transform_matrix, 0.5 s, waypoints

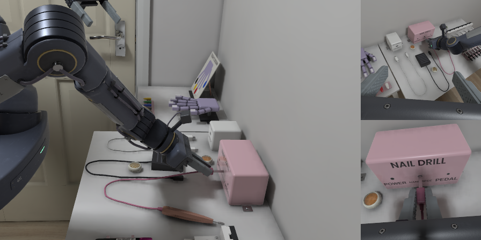R 634 1 54, 80 11 -60, 13 -99 0, 14. L 315 251 366, 68 -41 -61, -46 -88 7, 110. Camera 564 -756 572, -1 89 -45, 100 4 6
right matrix: 0.592 0.130 0.796 0.634 0.075 -0.991 0.106 0.001 0.803 -0.003 -0.596 0.054; gripper: 0.014
left matrix: 0.566 -0.462 0.683 0.315 -0.233 -0.884 -0.405 0.251 0.791 0.070 -0.608 0.366; gripper: 0.110

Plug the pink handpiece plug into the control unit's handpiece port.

right matrix: 0.592 0.130 0.796 0.644 0.075 -0.992 0.106 0.002 0.803 -0.003 -0.596 0.054; gripper: 0.000
left matrix: 0.565 -0.462 0.684 0.315 -0.233 -0.884 -0.405 0.251 0.791 0.069 -0.607 0.366
